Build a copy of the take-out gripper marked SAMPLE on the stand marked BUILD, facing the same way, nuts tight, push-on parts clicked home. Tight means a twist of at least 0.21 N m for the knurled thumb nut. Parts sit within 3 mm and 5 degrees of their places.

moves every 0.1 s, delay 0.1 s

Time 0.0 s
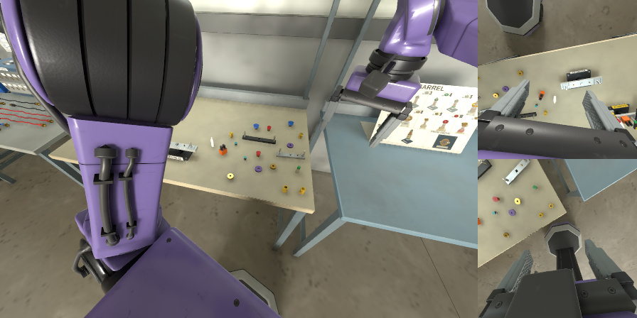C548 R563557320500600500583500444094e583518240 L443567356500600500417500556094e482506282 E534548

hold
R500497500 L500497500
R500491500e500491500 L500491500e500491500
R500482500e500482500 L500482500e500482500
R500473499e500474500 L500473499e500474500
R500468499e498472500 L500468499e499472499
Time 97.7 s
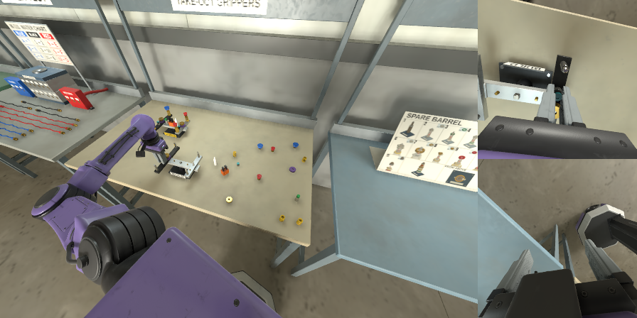C548 R633612231500600500426500433094e613586155 L408646376499600500405500531013e390595294 E534548

L500501499
hold
hold
L500502500
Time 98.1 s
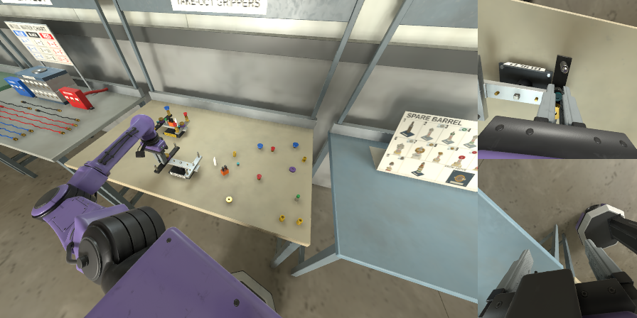C548 R633612231500600500426500433094e613586155 L408646376500600500405500531013e390595294 E534548

L500504500
L500506500
L500507500e501505499
L500510500
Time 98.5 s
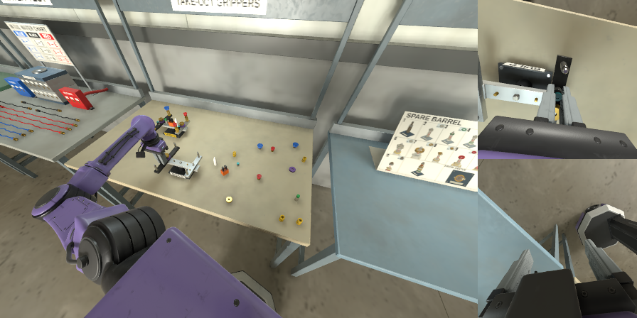C548 R633612232500600500426500433094e613586156 L408647377500600501405499531013e390595295 E534548

L500512500
hold
hold
L500508500
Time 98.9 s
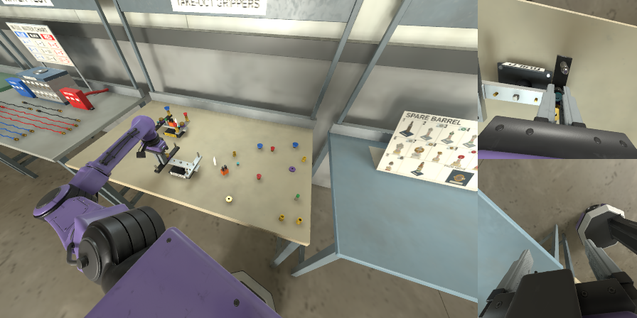C548 R633612232500600500426500433094e612586156 L408647377499600501405499531013e390596295 E534548

L500504500
L500501500
L500497500
hold
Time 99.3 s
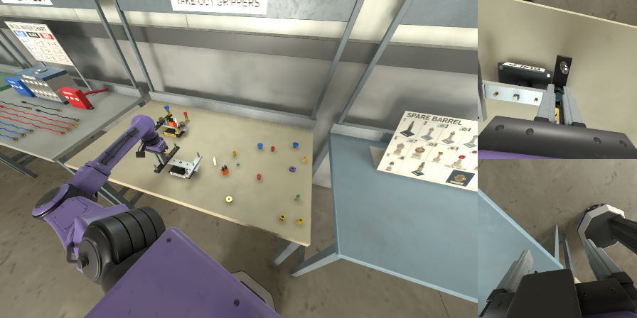C548 R633612231500600500426500433094e613586155 L408646376500600500405500531013e390595294 E534548

hold
hold
hold
hold
L501495500
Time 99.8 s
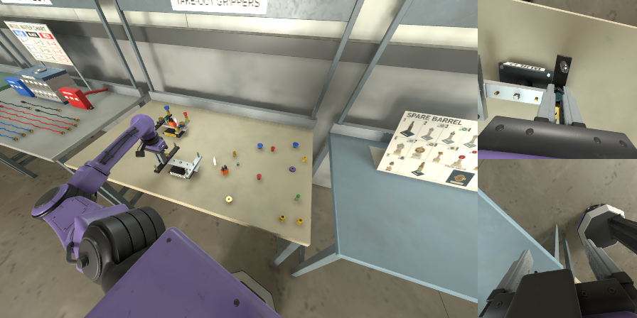C548 R633612231500600500426500433094e613586155 L408646376500600500405500531013e390595294 E534548

L501491500
L501488500
L500489499
L500492500
